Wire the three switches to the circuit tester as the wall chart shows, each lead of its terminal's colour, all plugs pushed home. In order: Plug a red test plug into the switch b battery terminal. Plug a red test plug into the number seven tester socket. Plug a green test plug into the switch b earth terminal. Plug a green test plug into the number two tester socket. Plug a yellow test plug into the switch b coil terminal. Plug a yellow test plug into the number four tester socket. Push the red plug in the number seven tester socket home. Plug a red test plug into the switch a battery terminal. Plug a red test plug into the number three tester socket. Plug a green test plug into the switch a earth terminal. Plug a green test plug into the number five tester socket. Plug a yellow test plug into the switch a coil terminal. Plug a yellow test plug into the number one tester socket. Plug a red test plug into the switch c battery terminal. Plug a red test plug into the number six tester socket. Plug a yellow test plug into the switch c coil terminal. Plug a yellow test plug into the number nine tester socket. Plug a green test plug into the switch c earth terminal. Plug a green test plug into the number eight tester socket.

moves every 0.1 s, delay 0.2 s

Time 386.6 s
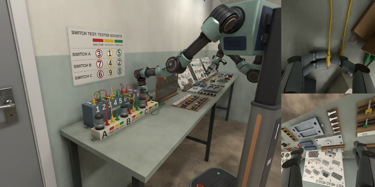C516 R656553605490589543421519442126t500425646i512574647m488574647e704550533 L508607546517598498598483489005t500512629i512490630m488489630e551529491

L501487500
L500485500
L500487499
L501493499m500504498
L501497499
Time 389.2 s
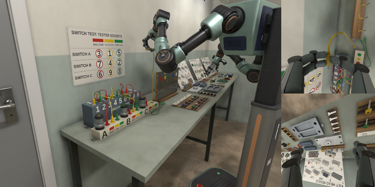C516 R656553605490589544421519442126t500425646i512574647m488574647e704550533 L512500539467577554565561453004t500512629i512490630m488490630e526514457

L513436488510505507500
L513439488509505506500
L513440488510506506500
L512448490509505505500
L511453490508504505500
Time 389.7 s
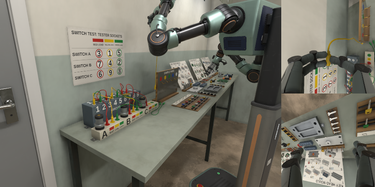C516 R656553604490589544421519442126t500425646i512574647m488574647e704550533 L518467533464563569551575458004t500512629i512490630m488490630e517493451

L509463492507504504500
L507471494506503503500
L504483496
hold
hold
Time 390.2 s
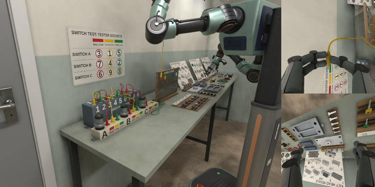C516 R656553604490589544421519442126t500425646i512574647m488574647e704550533 L523446529465550579543583466004t500512629i512490630m488490630e515484453

hold
hold
L502499498
hold
hold
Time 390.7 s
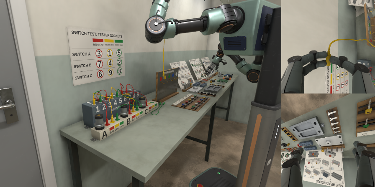C516 R656553605490589544421519442126t500425646i512574647m488574647e704550533 L522446529465550579543583466004t500512629i512490630m488490630e515484453

hold
hold
hold
hold
hold
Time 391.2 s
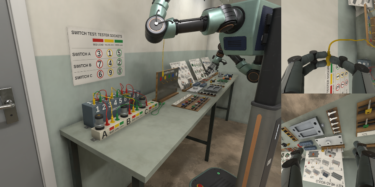C516 R656553605490589544421519442126t500425646i512574647m488574647e704550533 L522446529465550579543583466004t500512629i512490630m488490630e515484453

hold
hold
hold
hold
hold
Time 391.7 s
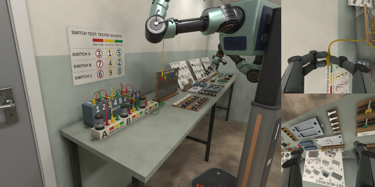C516 R656553605490589544421519442126t500425646i512574647m488574647e704550533 L522446529465550579543583466004t500512629i512490630m488490630e515484453

hold
hold
hold
hold
hold
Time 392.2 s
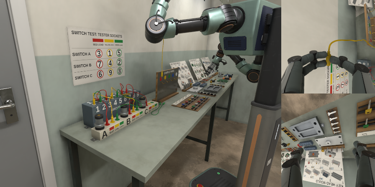C516 R656553605490589544421519442126t500425646i512574647m488574647e704550533 L522446529465550579543583466004t500512629i512490630m488490630e515484453

hold
hold
hold
hold
hold
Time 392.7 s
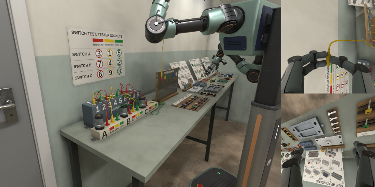C516 R656553605490589544421519442126t500425646i512574647m488574647e704550533 L522446529465550579543583466004t500512629i512490630m488490630e515484453

hold
hold
hold
hold
hold
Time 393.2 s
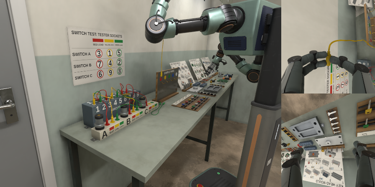C516 R656553605490589544421519442126t500425646i512574647m488574647e704550533 L522446529465550579543583466004t500512629i512490630m488490630e515484453

hold
hold
hold
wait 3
L507506497497504499500
L513514495492507498500
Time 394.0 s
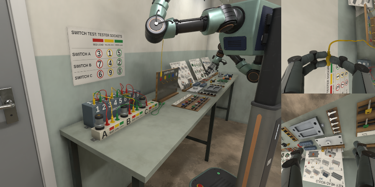C516 R656553605490589543421519442126t500425646i512574647m488574647e704550533 L523446529466551579543583465004t500512629i512490630m488490630e515484453

L518522493488510497500
L522527493486512495500
L525535494484514494500
L528542496484516493500
L527547506488515493500
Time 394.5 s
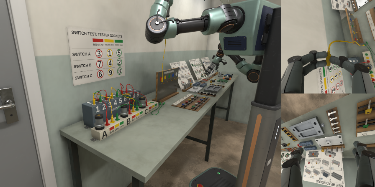C516 R656553604490589544421519442126t500425646i512574647m488574647e704550533 L532459526484568571539571441004t500512629i512490630m488490630e515485450

L523547515494512493500
L516541523501508494500
L510534527507504495500
L507527528511502496500
L505525529514501496500
